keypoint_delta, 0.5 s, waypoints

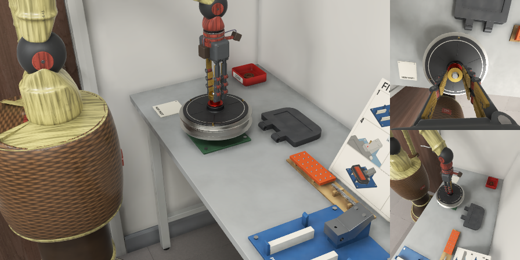R 27 711 1368, -1 100 0, 54 1 -84, 40. Base. Camera 874, -3 53 85, 100 5 0

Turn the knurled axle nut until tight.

R500500500497500509503500489 B500500500
